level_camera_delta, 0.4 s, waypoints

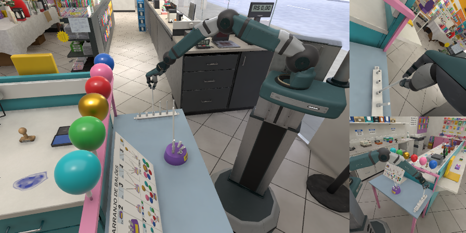R -128 578 1073, -1 100 0, -88 -1 47, 0, tips 15 37 125, 16 56 126, 7 44 68. Base. Camera 673, 2 60 80, 100 -3 0

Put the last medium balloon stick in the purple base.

R524454448488511501500t501506498i501495498m500500500 B500500500
